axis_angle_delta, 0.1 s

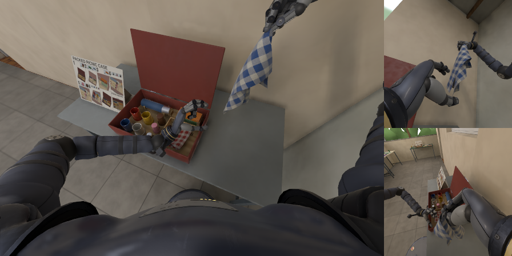R 466 -203 595, -37 55 -75, 82 57 1, 0, tips 16 42 122, 24 46 124, 5 38 120, -10 43 56, -22 42 51. L 413 -68 333, 5 -100 1, -57 -4 -82, 75, tips 15 -2 125, 23 -92 126, 7 -92 125, -10 -40 66, -21 -39 59. Base. Head -3 58. Camera 119 -4 727, 53 -3 -85, -5 -100 0

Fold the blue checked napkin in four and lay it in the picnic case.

right position: -0.2 0.3 1.8; rotation: 0.00 0.00 -1.00 2.0; thumb: 0.3 2.6 -1.4; index: -0.6 -1.5 -0.8; middle: -0.1 -0.7 -0.4; ring: 0.0 0.0 0.0; little: 0.0 0.0 0.0
left position: 0.6 -0.4 0.2; rotation: -0.61 0.79 -0.11 9.3; gripper: 7.5; thumb: 0.0 0.0 0.0; index: 0.0 0.0 0.0; middle: 0.0 0.0 0.0; ring: 0.0 0.0 0.0; little: 0.0 0.0 0.0
head: 0.0 -0.1
